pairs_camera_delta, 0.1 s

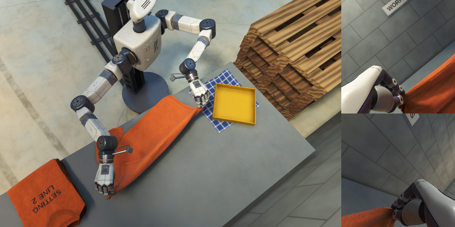R -269 356 940, 0 88 47, 3 47 -88, 0, tips 14 36 126, 21 49 125, 4 50 127, -13 47 122, -28 49 109. L 157 -42 1123, 24 81 53, -34 -44 83, 0, tips 14 -39 125, 21 -51 126, 4 -49 126, -13 -47 122, -27 -49 109. Base. Camera 2006, 2 -40 -91

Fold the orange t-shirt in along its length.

R: position x=+3 y=+4 z=+2 thumb thumb_x=+2 thumb_y=+25 thumb_z=-9 index index_x=-1 index_y=-9 index_z=-4 middle middle_x=+0 middle_y=-8 middle_z=-4 ring ring_x=+0 ring_y=+0 ring_z=+0 little little_x=+0 little_y=+0 little_z=+0 | L: position x=+4 y=+4 z=+3 thumb thumb_x=+2 thumb_y=-20 thumb_z=-8 index index_x=-1 index_y=+13 index_z=-5 middle middle_x=+1 middle_y=+5 middle_z=-3 ring ring_x=+0 ring_y=-1 ring_z=+0 little little_x=+0 little_y=-1 little_z=+0 | base forward=+0 left=+0 turn_left=+0.0
